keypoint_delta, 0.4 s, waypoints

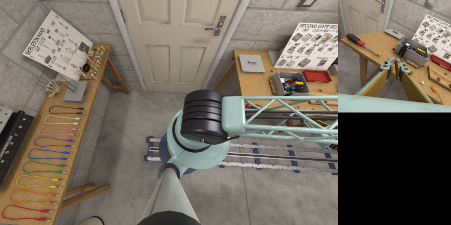R 838 748 298, -18 44 88, 93 -22 30, 7. Base. Head -45 69. Camera 1627, 0 93 36, 100 0 0

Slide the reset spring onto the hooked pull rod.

R476558508549406535539415519 B500500500
